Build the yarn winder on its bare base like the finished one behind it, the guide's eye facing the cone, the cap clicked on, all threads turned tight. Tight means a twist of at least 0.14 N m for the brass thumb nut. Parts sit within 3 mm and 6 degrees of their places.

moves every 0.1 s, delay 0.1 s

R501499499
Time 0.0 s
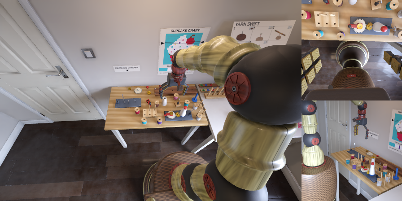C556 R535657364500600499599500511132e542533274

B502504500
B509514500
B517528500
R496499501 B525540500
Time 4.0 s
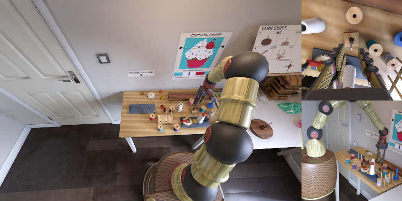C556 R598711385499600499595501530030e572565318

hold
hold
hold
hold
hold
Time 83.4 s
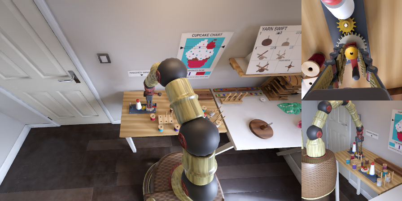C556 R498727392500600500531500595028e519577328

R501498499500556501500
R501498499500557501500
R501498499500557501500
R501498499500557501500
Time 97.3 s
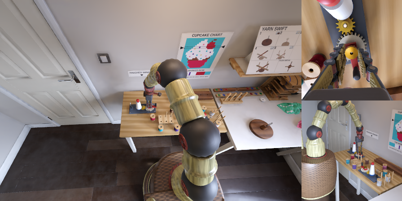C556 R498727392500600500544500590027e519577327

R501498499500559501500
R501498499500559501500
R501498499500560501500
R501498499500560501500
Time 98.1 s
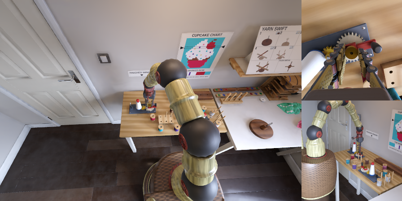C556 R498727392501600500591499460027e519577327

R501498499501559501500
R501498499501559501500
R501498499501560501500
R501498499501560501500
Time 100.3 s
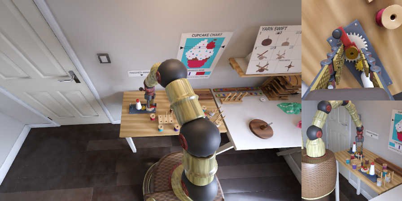C556 R498727392500600500473500404037e519577327

R501498499500440499500
R501499500500441499500
R501499499500441500500
R501498499500441500500
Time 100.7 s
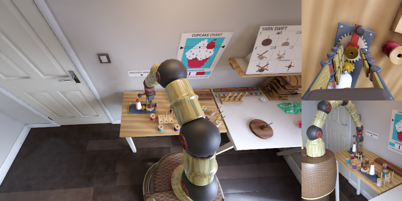C556 R498727392501600500553500415037e519577327

R502498499500441500500
R501498499500441500500
R501498499500441500500
R501498499500441500500
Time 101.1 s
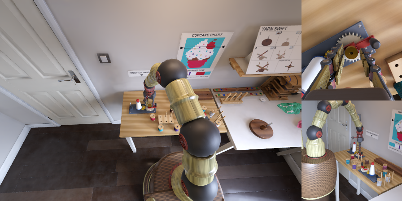C556 R498727392500600500600500490037e519577327

R501498499500441500500
R501499499501440500500
R501498500501440500500
R501498499500441499500
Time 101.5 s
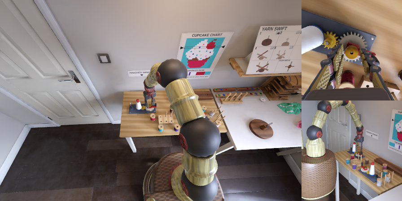C556 R498727392500600500575500567037e520577327

R501498499500441499500
R501499499500441500500
R501499499501441500500
R501498499501441500500
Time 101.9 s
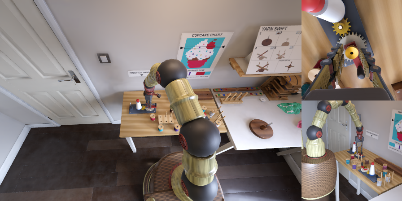C556 R498727392500600500513500599037e520577327

R501498498500440500500
R501498499500441500500
R501498500500441500500
R501498499501441500500
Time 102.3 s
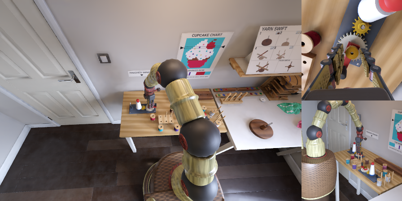C556 R498727392500600500436500577037e519577327

R501498499501440500500
R501498499500441499500
R501498499500455499481
R501498499500479500500
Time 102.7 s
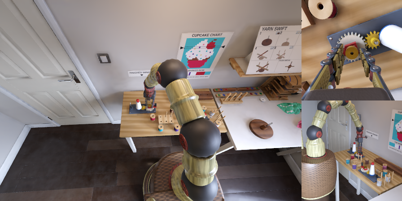C556 R498727392500600500400500507037e519577327

R501499499500509501500
R501498499500537501500
R501498499500553500500
R501498499500558500500
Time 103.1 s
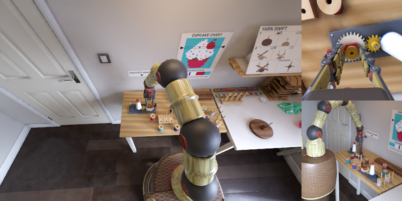C556 R498727392500600500404500528031e519577327

R502498499500559500500
R502498499500560500500
R502498499500560500500
R502498499500559501500
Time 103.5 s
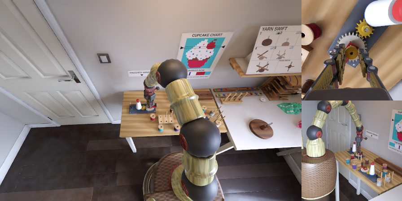C556 R498727392500600500455500589028e520577327

R502498499500559501500
R502498499500559500500
R502498499500559500500
R502498499500559500500
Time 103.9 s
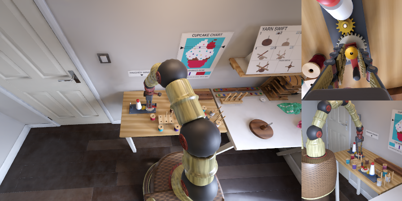C556 R498727392500600500534500594028e520577327

R502498498500560501500
R502498498500560501500
R501498498500560501500
R501498499499559500500
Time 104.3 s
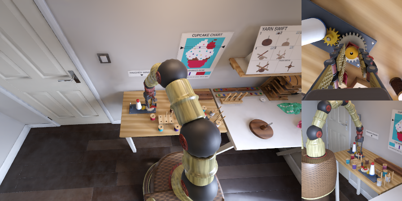C556 R499727392500600501592500539028e520577327

R501498499499559501500
R501498499500559501500
R501498499500559501500
R501498499500559501500
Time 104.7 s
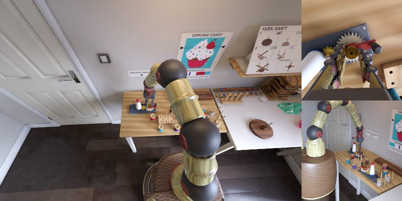C556 R498727392501600500591499460028e519578327

R501498499500560501500
R501498499501560501500
R501498499501559501500
R501498499500559501500
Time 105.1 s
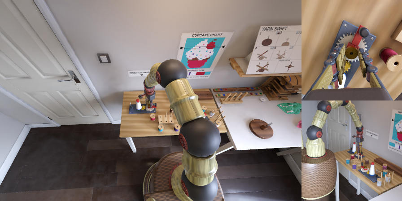C556 R498727392500600500533499405028e519578327

R501498499500559501500
R501498499500560500500
R501498500500560500500
R501497500500559500500
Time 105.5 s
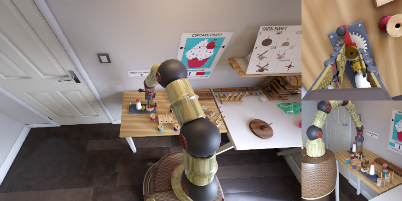C556 R498727392500600499453499412028e519578327

R501497500500547500500
R501497500500525500500
hold
hold
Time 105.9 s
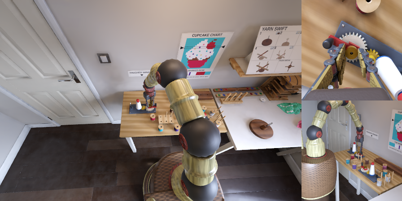C556 R498727392500600499415500448028e520578327

hold
R502497500501497500510
R502497500501491500509
R502497500500473500500
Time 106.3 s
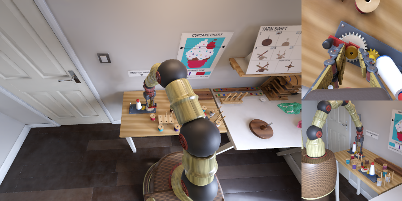C556 R498727392500600500417500444028e520577327

R502497500500455500500
R501497500501444500500
R501498499501442500500
R501499498500442499500
